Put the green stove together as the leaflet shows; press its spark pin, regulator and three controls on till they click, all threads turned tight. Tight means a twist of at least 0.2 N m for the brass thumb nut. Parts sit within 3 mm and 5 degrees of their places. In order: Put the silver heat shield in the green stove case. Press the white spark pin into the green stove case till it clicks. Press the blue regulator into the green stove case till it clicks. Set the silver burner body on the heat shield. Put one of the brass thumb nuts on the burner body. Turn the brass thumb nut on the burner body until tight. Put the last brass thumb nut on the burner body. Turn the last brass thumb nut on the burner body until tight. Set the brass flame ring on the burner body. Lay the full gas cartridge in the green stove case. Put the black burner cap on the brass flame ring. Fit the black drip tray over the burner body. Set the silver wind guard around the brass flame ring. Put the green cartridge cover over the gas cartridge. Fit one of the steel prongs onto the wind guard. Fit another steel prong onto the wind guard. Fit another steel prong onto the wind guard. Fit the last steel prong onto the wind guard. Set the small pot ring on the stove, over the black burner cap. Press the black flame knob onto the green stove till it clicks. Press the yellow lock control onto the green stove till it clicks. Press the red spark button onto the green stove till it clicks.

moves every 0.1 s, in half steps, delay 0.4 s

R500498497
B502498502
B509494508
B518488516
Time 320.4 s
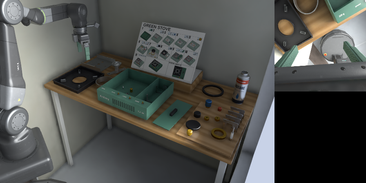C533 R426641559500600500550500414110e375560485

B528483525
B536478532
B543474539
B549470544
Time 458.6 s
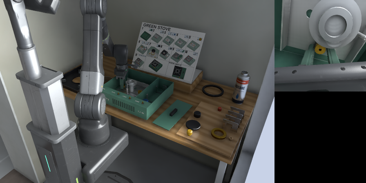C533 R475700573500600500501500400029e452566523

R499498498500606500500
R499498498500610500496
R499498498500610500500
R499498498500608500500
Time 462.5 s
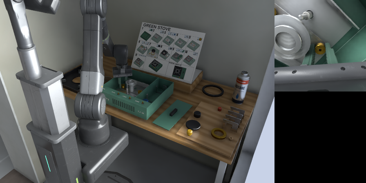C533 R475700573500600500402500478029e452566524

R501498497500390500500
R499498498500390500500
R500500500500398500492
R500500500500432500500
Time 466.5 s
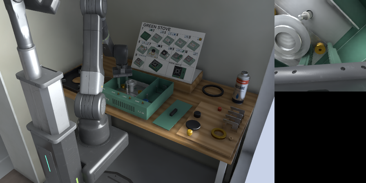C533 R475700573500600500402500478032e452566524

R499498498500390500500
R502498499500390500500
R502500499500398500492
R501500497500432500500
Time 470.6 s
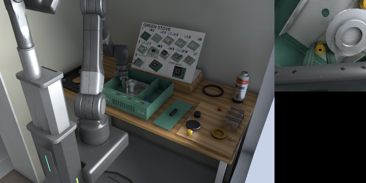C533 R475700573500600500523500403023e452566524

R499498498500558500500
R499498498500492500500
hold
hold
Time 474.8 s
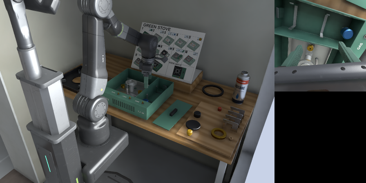C533 R517675537499600501480501402087e462557493

R601518413499488498500
R600518411499490498500
R598518412499490498500
R598518412499490498500
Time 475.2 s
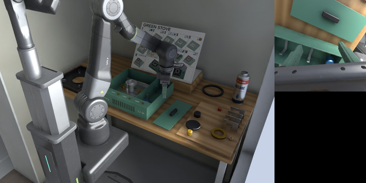C533 R538678518499600501487501401087e474560493

R599520414499488498500
R599520414497488499500
R598518412497490499500
R595516414499490498500
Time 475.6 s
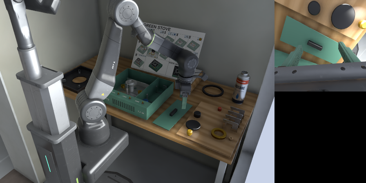C533 R559682500499600501495501400087e490565490

R589514420499490498500
R569512440499492498500
R544508461
R519502481
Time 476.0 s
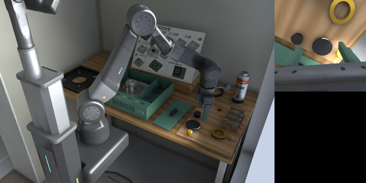C533 R580686481499600500503500400087e507574484

hold
hold
hold
hold
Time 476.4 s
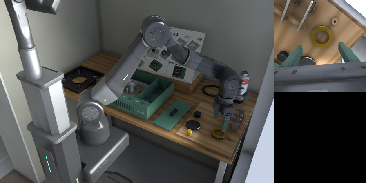C533 R593688470499600500508500400087e515580480

hold
hold
R497498502
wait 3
R497516499
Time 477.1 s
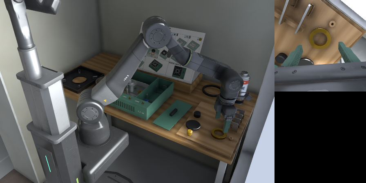C533 R593688470500600500508500400087e515580480

R497536499
R497550499
R497554499
R497548499
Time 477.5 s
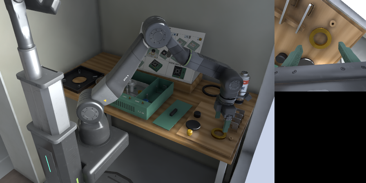C533 R593689470500600500508500400087e516581480

R497538499
R497520499
hold
hold
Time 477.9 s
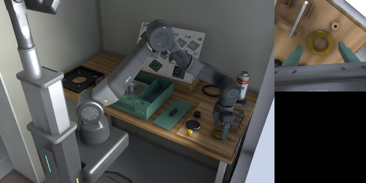C533 R593700470499600500508500400087e520585481

R498496501499498498460
R498498501499498498460
R498498501500500500460
hold
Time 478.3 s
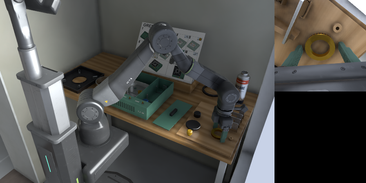C533 R593703470500600500508500400087e521586481

R497498499500500500460
R497498499502500499490
R497498499502500499490
R499498498500500500490
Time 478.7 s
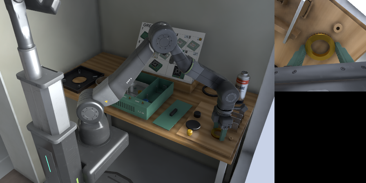C533 R593703470500600500508500400069e521586481

hold
R498498501
hold
hold
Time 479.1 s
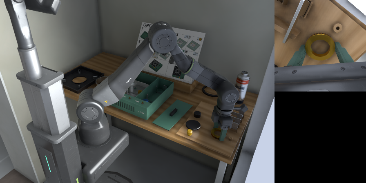C533 R593703470500600500508500400069e521586481

hold
R497480499
R495458503
R478432518500496500500
R457418537500492500500
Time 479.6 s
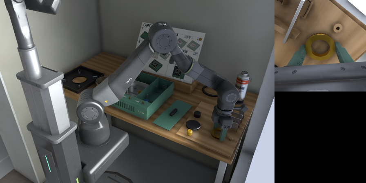C533 R593703470500600500508500400069e521586481

R432426557500488500500
R418448573500486500500
R409468581500484500500
R406478583500484500500
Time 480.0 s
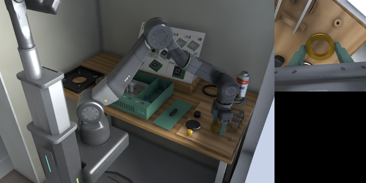C533 R589691474500600500511500401069e513579482

R404486584501484502500
R404488584501484502500
R404488584501484502500
R404488584500482500500
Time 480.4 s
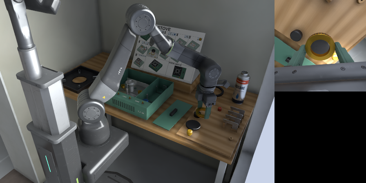C533 R570683490501600500522499402069e496568488

R404490584500482500500
R404490584501484502500
R406488583501484502500
R406488583501484502500
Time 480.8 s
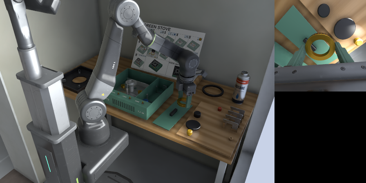C533 R550680508500600499534499406069e481562493

R405490586501484502500
R405490586501482502500
R405490586503482501500
R406490583503484501500
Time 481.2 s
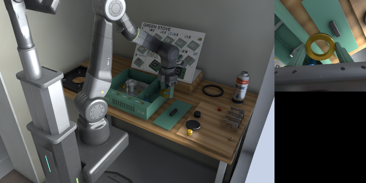C533 R530678526500600499545499411069e468559495

R407492585501484502500
R407496585501484502500
R408504584501484502500
R418516575501484502500
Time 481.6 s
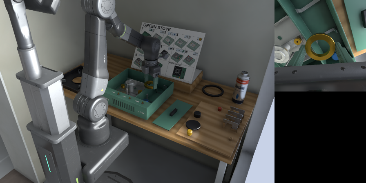C533 R510676544500600500556500417069e459557496

R445528551
R472532527500496500500
R492520510
hold
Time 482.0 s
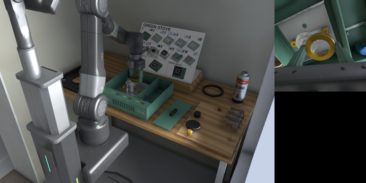C533 R491678560500600500565500424069e454558502

hold
hold
hold
hold
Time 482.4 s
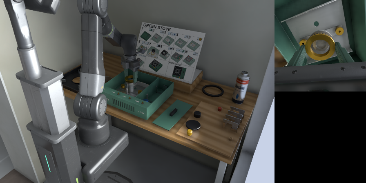C533 R488682564500600500567500426069e454559506

R501500497
hold
R501500497
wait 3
R502502499501500502500
R502506499
R502508499
R501506497
R501506497
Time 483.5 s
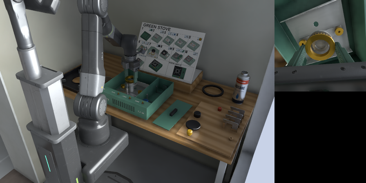C533 R488682564500600500567500426069e454559507

R499508498
R499508498
R499506498
hold
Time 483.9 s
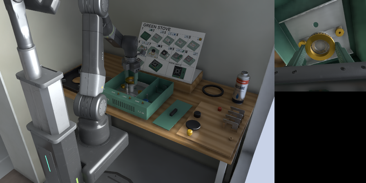C533 R488684564499600500567500426069e455560508

hold
R500502500500500500510
hold
hold
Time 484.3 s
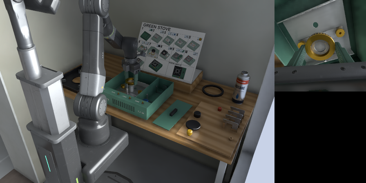C533 R488686564500600500567500426069e455560509

hold
hold
hold
R500478500504502500500
R504458500508508502500
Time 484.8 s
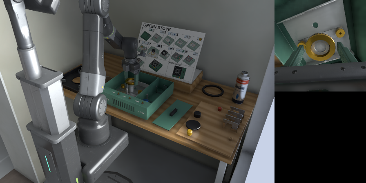C533 R488686564500600500567500426079e455560509

R530440491519528507500
R560438483526550512500
R592456473528568518500
R610480469524578523517
R617496469523580526500
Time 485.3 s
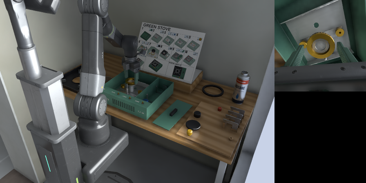C533 R489680564499600504563504423079e454558502

R614500471524580527500
R611500470527578528500
R610498469530576529500
R611498470531576527500
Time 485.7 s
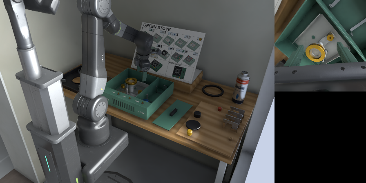C533 R509673558492596526515527405080e461557495

R610498471531574527500
R610496471533570526500
R613496469535568525500
R615496468539566525500
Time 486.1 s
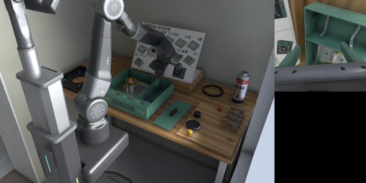C533 R533673552494587550455542421096e474560494

R616496467541564524500
R620494465541562524500
R623494463543558523500
R626494461543554520500
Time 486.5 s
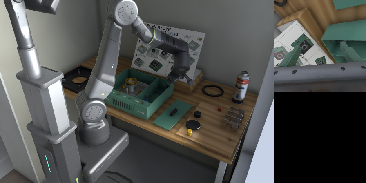C533 R558672546509572569416543467096e489565490

R628496460542552518500
R630496459542548514500
R628496460539542509500
R626502463534534505500
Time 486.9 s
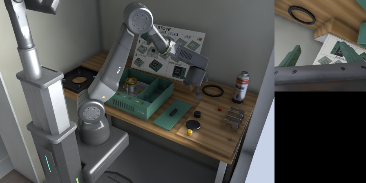C533 R584672538532552580406528519096e504572484

R617508472529526501500
R584518487519516500500
R548520501509508499500
R517512508
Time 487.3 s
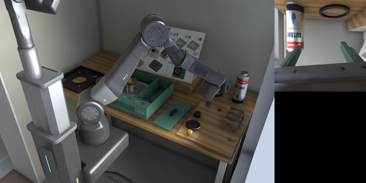C533 R612671529554533578417508554096e519583479

hold
R497498502
hold
hold
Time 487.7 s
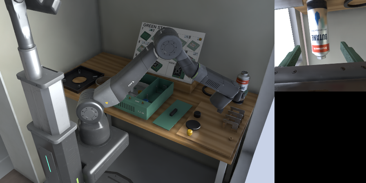C533 R629675527562524575423500563096e527592478

hold
R497496502
hold
R496496500
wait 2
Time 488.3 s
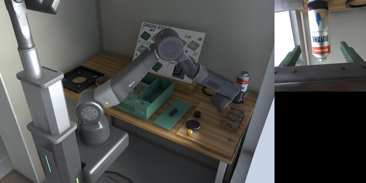C533 R629675527562524575423501563096e527592478

hold
R506502510
R518506522
R530512536
R534514543503500501500
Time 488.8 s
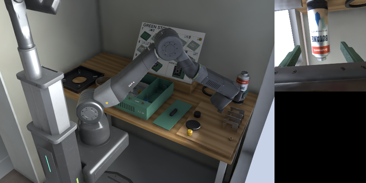C533 R628675527562524575423501563096e527592478

R536512546
R533510541500500500500
R527508535
R520506528
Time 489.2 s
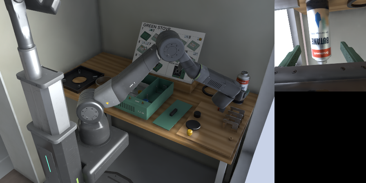C533 R633677533561524575423501563096e531597482

R510504515
hold
hold
R497496499500500500460
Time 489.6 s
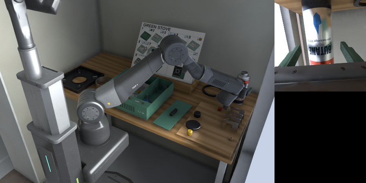C533 R640680541561524575422500563096e535603487

R497496499500500500460
R497498499500500500460
hold
R497498499500500500460
R497496499500500500460
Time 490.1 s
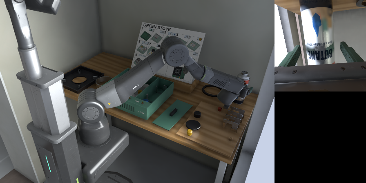C533 R641680543561524575422500563096e535603487

R497496499500500500490
R497496499500500500490
R497496499500500500490
hold
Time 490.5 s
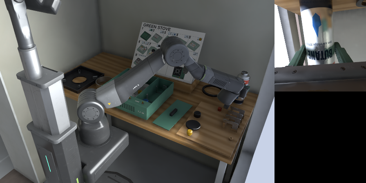C533 R641680543561524575422500563065e535603487

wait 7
R496476498
R492454498498498497500
R469426500486490485500
R443414503471480473500
R412420503458472467500
R389446504451466467500
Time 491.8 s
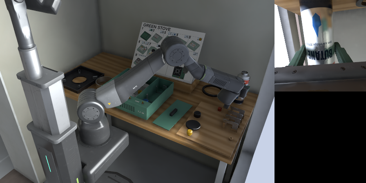C533 R641678542561524575422500563065e533601487

R380468505446460467500
R382482503446456467500
R387490500448452466500
R390492501448450466500
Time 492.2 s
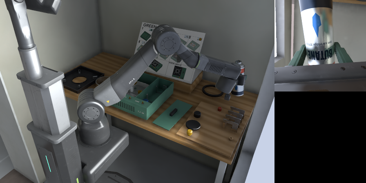C533 R627663543554531578416528547065e518584487

R394492500448448466500
R394494500450444465500
R397498498451442467500
R397500498452440469500
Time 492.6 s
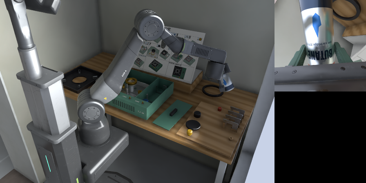C533 R603659543539550577419559503065e503572488

R397502498454436468500
R396504497455434469500
R398506496456432471500
R397508494455428474500
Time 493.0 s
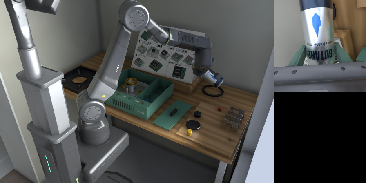C533 R582659543524569568445567451065e489565490

R395510495457426477500
R394510496458426479500
R393512494461424480500
R390514494461422482500
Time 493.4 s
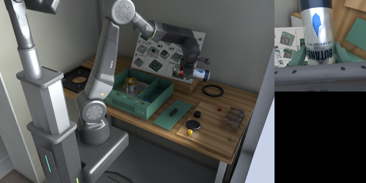C533 R561660542512585551492552415065e475560491

R389524492461422487500
R396542492462426493500
R434574492469446500500
R473596495478470502500
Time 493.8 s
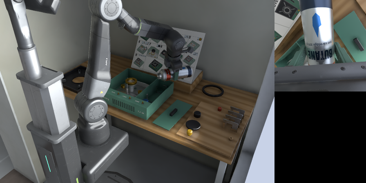C533 R538663541504596527547522415065e463557490

R496586498489488502500
R499556498
R498524497
hold
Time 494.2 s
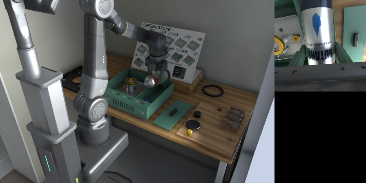C533 R521675540501600503582501443065e464558498

hold
hold
hold
hold
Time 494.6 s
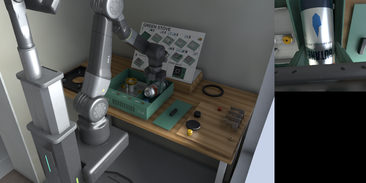C533 R521686540500600501584500445065e468560502

R500498500500500500500
R501500502
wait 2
R499496498
hold
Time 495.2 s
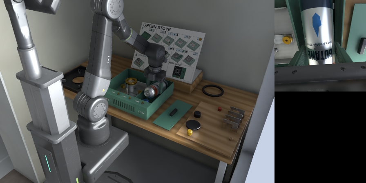C533 R521686540500600500584500445065e469561503

R498498497
R498502497
R498506497
R499508498
R499508498500500500500
R500506500
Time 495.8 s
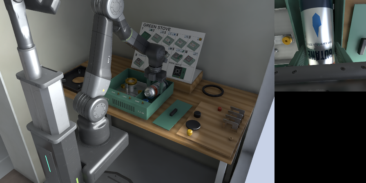C533 R521687540500600500584500445065e469561503

R500506500
R497506499
R497504499
hold
